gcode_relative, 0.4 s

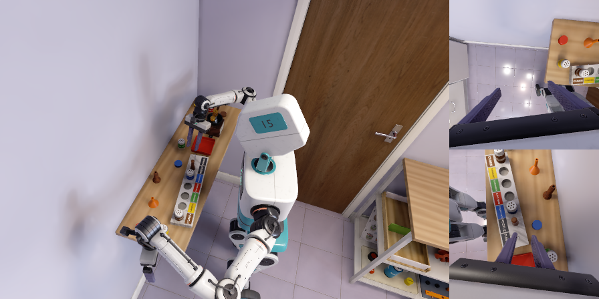R 400 -281 135, 14 29 -95, 90 -43 0, 38. L 441 370 235, 0 0 -100, 0 -100 0, 128. Base. Camera 258 752 1335, -2 -65 -76, -99 -7 9

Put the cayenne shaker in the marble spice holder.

T1 G91 G1 X8.8 Y-92.4 Z1.5 A-2.2 B1.0 C-1.7 S61.8
